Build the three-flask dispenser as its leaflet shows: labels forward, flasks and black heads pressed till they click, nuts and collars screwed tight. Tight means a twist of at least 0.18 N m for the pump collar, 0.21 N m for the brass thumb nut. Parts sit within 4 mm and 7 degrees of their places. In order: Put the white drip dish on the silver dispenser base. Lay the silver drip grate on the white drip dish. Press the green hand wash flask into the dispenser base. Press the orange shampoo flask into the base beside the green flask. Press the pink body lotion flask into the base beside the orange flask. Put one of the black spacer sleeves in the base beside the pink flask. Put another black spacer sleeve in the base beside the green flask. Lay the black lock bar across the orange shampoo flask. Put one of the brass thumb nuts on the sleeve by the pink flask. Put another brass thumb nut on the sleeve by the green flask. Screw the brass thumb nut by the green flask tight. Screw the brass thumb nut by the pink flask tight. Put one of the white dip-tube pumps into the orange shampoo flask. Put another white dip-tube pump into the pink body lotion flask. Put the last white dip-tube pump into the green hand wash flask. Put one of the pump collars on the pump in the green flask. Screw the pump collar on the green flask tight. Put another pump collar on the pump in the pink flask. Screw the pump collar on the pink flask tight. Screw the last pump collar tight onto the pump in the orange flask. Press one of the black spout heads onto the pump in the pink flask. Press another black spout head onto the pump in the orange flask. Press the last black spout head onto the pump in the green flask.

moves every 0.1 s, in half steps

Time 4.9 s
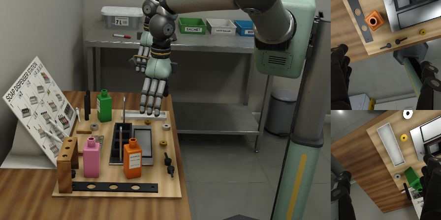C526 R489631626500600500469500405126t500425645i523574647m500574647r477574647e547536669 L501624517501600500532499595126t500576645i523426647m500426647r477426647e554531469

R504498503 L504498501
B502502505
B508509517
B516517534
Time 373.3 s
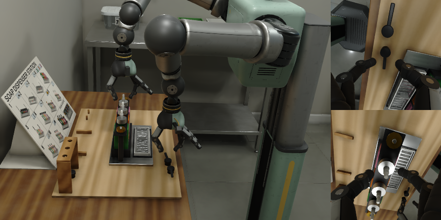C526 R467648576500600500592500539043t500469645i523601631m500530646r477603629e493544638 L513674530501600502402502479035t500527645i523397629m500474647r477397629e503560469

R504528501
R504520501500500502500
R502512500
hold
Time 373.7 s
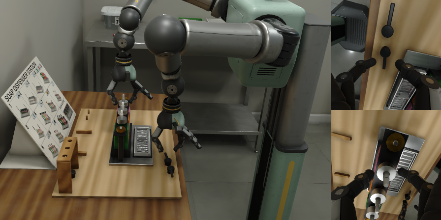C526 R467652576499600500592501539043t500469645i523601631m500530646r477603629e492546638 L513674530501600502402502479035t500527645i523397629m500474647r477397629e503560469

hold
Rt500502500i500502498m500499500
Rt500505500m500496500
Rt500508500m500492500
Rt500511500m500490500
Rt500504499i500502498m500494499r500499501
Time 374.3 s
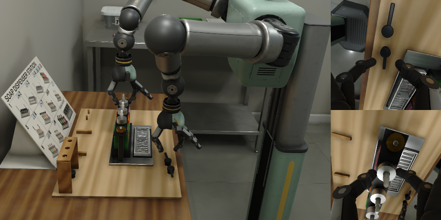C526 R467652576499600500592501539032t500475645i523600632m500525647r477603629e492547638 L513674530501600502402502479035t500527645i523397629m500474647r477397629e503560469

Rt500515494i500500499m500476490r500497503
Rt500529486i500498502m500456475r500495504
Rt500536479i500495504m500448463r500493506
R502498500i500495504m500449465r500494505
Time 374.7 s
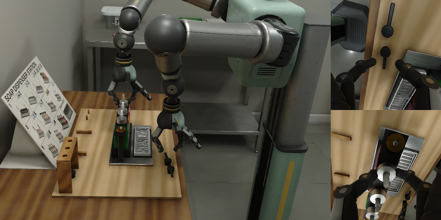C526 R467652576499600500592501540028t500477644i523596635m500523646r477598633e492547638 L513674530501600502402502479035t500527645i523397629m500474647r477397629e503560469

Rt500537479i500494504m500447463r500494505
Ri500495503r500494505
Rt500536480i500496503
R504498501500502500500i500494503r500496502
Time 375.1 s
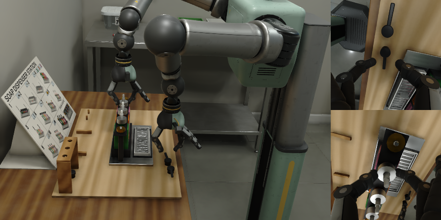C526 R466652576500600500592500540027t500478644i523590639m500523646r477590639e492547638 L513674530501600502402502479035t500527645i523397629m500474647r477397629e503560469

R504498501500510500500
R504498501500518500500
R504498501500520502500i500495502
R505496497500516502500i500494503
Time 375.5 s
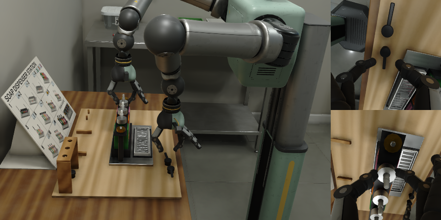C526 R466652576499600500595501530026t500478643i523583642m500522645r477584643e492547638 L513674531501600502402502479035t500527645i523397629m500474647r477397629e503560469

R503498496498512500500
R503498494498510500500
hold
R503498494500504500500
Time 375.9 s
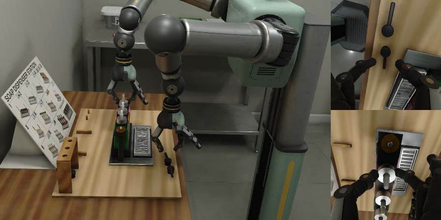C526 R466652577499600500597501524026t500479643i523579645m500522646r477584643e492548639 L513674531501600502402502479035t500527645i523397629m500474647r477397629e503560469

hold
hold
Rt500527487m500457475r500504498
Rt500510497m500483495r500501499
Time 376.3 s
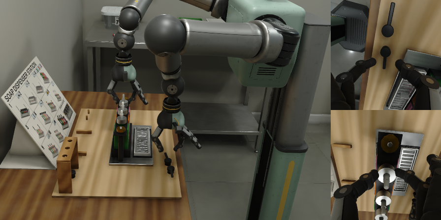C526 R466652577499600500597501523026t500479643i523578645m500522646r477585643e492548639 L513674531501600502402502479035t500527645i523397629m500474647r477397629e503560469

Rt500499500m500499500r500499500
Rm500499500
Rt500499500m500499500r500500501
Rm500499499r500502499
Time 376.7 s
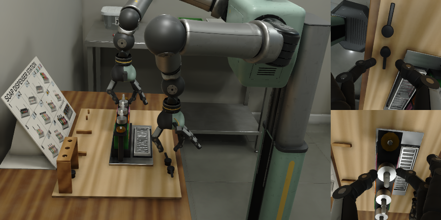C526 R466652576499600500597501523032t500476644i523578645m500526647r477584643e492548638 L513674530501600502402502479035t500527645i523397629m500474647r477397629e503560469

Rt500497500i500504498m500501499r500504498
Rt500496500m500502499
Rt500496500i500504498m500502499
Rt500498500m500501500
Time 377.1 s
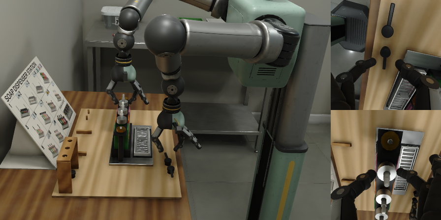C526 R466652576499600500597501523037t500473644i523582643m500527646r477588641e492548638 L513674530501600502402502479035t500527645i523397629m500474647r477397629e503560469

Rt500498501i500510494m500501501r500507495
Rt500498501i500513492m500501501r500509494
Rt500498501i500513491r500511491
Ri500511492r500507495
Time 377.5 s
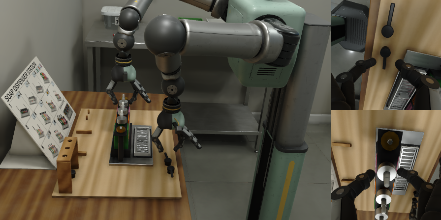C526 R466652576499600500597501523040t500471645i523595635m500528647r477596635e492548638 L513674530501600502402502479035t500527645i523397629m500474647r477397629e503560469

Rt500499500i500508494
Rt500499500i500505496r500504497 L504500501
R504488503r500505496 L504508501
R504472503i500501499 L504518501500502500500
